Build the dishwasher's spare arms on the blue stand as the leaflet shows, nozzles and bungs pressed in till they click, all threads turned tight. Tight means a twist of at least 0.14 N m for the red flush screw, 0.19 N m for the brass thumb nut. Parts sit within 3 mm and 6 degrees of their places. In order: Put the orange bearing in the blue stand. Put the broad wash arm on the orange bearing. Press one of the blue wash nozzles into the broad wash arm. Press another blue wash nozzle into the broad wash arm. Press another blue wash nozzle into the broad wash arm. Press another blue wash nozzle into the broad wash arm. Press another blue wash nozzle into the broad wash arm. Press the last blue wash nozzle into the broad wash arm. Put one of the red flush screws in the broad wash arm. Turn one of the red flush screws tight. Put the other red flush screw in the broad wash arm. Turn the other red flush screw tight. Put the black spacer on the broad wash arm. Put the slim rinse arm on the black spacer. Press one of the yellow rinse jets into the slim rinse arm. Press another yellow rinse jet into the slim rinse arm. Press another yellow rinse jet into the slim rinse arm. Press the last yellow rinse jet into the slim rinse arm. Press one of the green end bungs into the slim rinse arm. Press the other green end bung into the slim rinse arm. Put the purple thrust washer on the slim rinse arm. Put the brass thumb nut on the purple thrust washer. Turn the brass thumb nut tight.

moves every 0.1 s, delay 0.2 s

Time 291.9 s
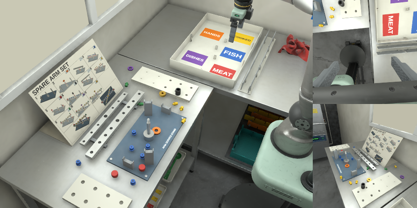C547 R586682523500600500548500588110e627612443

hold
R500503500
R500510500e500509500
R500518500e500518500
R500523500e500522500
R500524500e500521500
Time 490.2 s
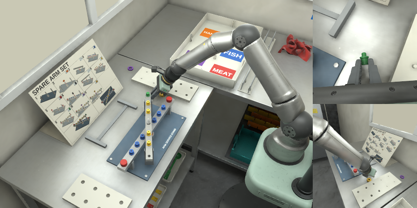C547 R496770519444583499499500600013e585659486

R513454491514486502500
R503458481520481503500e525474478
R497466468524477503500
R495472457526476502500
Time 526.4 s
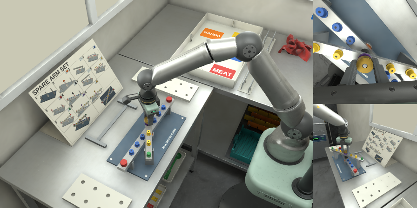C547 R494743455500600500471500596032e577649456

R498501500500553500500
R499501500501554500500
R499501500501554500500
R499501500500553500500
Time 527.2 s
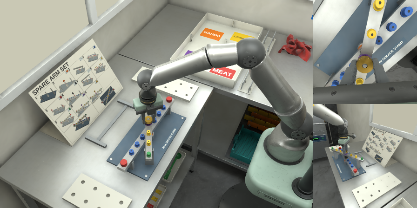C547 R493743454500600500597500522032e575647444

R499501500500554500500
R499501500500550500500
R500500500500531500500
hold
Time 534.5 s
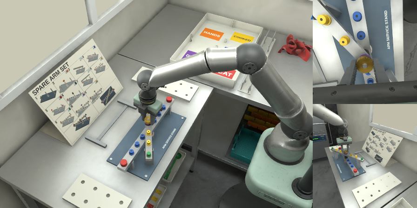C547 R493743454500600500577500436033e574647438

hold
R500501500500500500510
R500501500500500500508
hold
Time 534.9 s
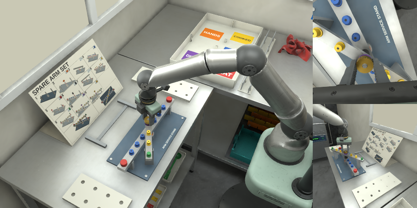C547 R493743454500600500565500424033e574647437

hold
R500499500500496500500
R500499500500477500500
R500500500500458500500
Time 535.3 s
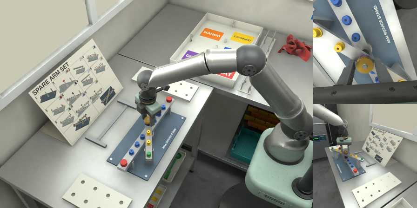C547 R493744454500600500565500424041e574647437

R500500501500449500500
R500500500500447500500
R500500500500447500500
R500500500500447500500
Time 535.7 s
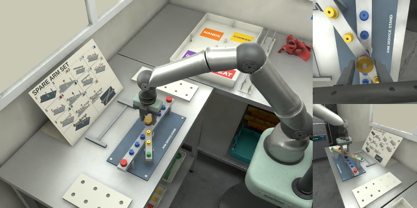C547 R493743455500600500597500477041e575647442

R500500500500447500500
R500500500500447500500
R500500500500447500500
R500500500500448500500
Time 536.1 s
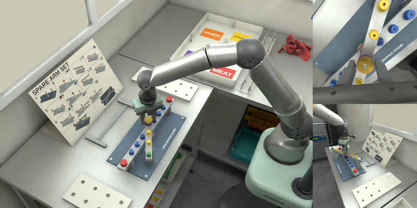C547 R493743454500600500583500555041e576647447

R500501500500448500500e501504517
R500501500500447500500
R500500501500447500500
R500500500500447500500
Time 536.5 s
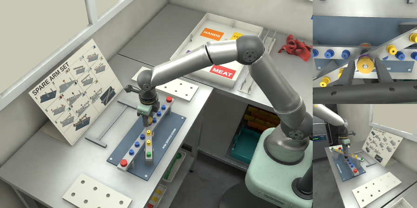C547 R493743454500600500528500596041e576648452

R500500500500447500500
R500500500500447500500
R500500500500448500500
R500500500500448500500
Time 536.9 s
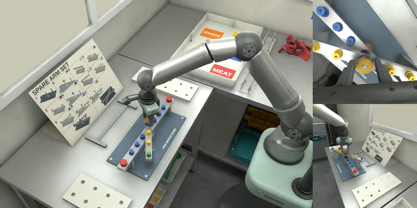C547 R493744455500600500449500586041e577650459

R500500500500447500500
R500500500500447500500
R500500500500447500500e500509517
R500501500500447500500
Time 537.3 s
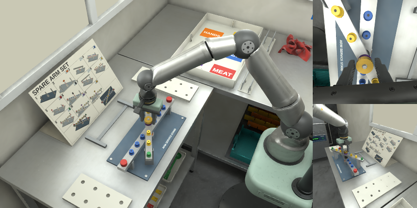C547 R493743454500600500403500523041e577652465

R500500500500447500500
R500500500500451500500
R500500500500470501500
hold
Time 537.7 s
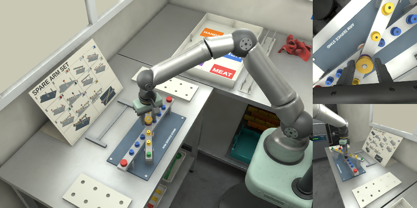C547 R493744454500600500417500445041e577656472

R500500499500499500500
R500500500500500500487
hold
hold
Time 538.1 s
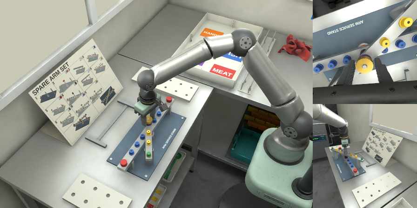C547 R493744454500600500434500425041e577657474

hold
R499500500500504500493
R499500500500522500504
R499500500500541500500
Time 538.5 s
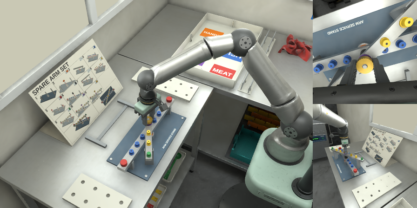C547 R493744455500600500434500425033e577657474

R499500499500550500500
R499500499500552500500e499493487
R499500499500552500500
R499500500500553500500
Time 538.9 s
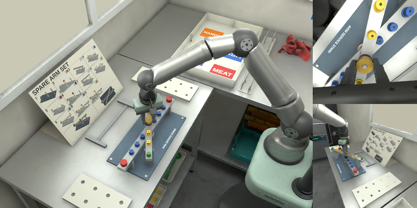C547 R493744455500600500403500476033e577655470

R499500499500553500500
R499500499500552500500
R499500499500552500500
R499500499500552500500
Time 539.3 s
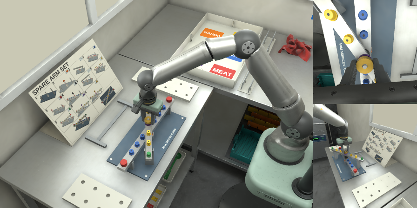C547 R493744455500600500415500553033e577652463

R499500500500552500500
R499500500500552500500
R499500500500553500500
R499500500500553500500
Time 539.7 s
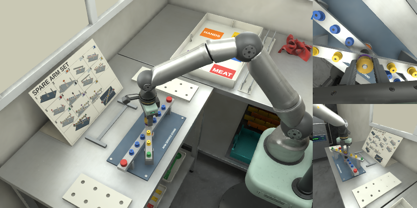C547 R494744455500600500477500597033e576649457

R499500500500552500500
R499500500500552500500e499498490
R499500500500552500500
R499500500500552500500
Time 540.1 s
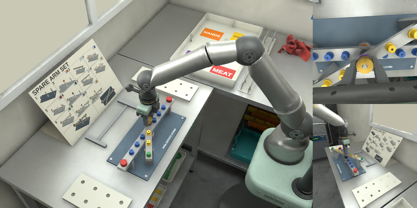C547 R494744455500600500553500585033e576648450

R499500500500552500500
R499500500501552500500
R499500500501552500500
R499500500500551500500
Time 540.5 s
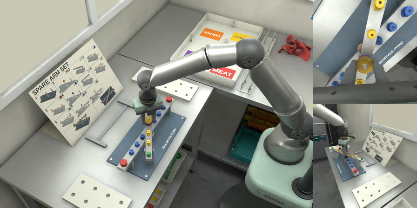C547 R493744454500600500597500522033e575647446

R499500500500545501500
R499500500500539500500
R499500500500536500500
R500500501500533501500
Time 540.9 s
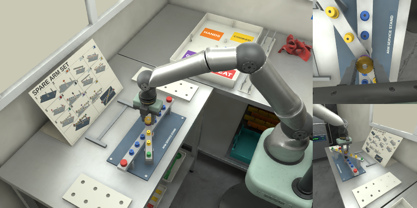C547 R493744454500600500589500454033e574647440

R500500501500522500500
hold
R500500500501501500500
hold
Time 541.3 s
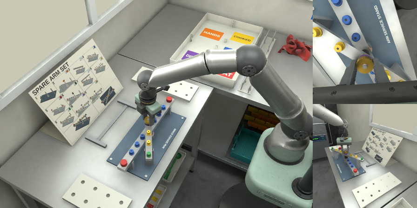C547 R493744454500600500565499424033e574647437

hold
R500500500500512500500
R500500500500523500500
R499500500500517500500
hold
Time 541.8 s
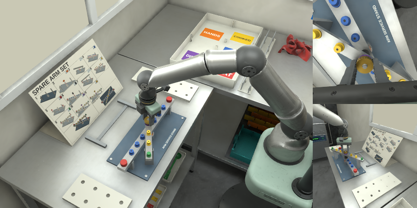C547 R493744455500600500559500419032e573648436

hold
R500500500500502500510
hold
hold
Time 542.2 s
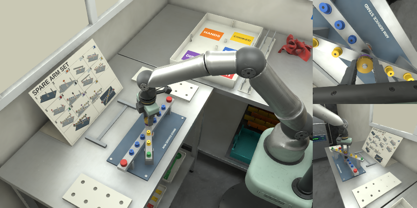C547 R493744454500600500547500412031e573648435

hold
R500498500
R500487500
R501474501500498500500
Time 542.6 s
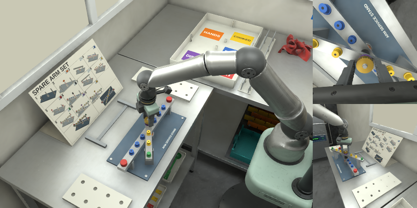C547 R493744454500600500546500411041e573648435

R506469506500489500500
R513471513500480500529
R522473523500471500500
R530476531500465500500
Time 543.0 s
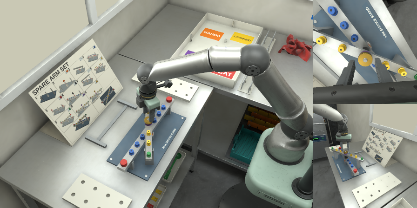C547 R495733456500600500556500417041e579643436

R532479533500464500500
R531481532500466500500
R525485526500473500500
R519489519500481499500
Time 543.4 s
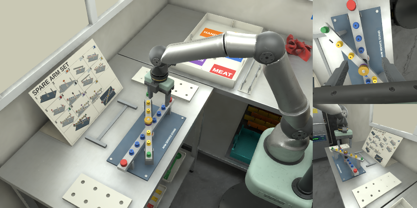C547 R506724468500600500586500449070e588638441

R510494509500490499500
R503499503
hold
R499500500500500500500
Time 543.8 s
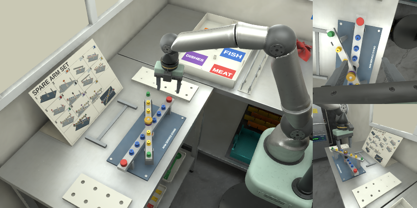C547 R515719476500600500597500478070e595634444

R500500500
hold
hold
hold
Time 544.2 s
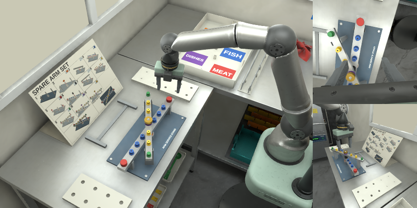C547 R515719476500600500598500478070e595634444

hold
hold
hold
hold
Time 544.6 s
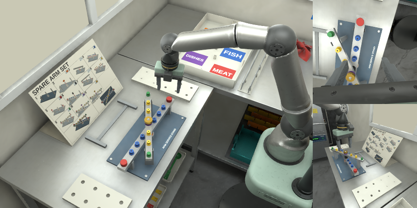C547 R515719476500600500598500478070e595634444

done
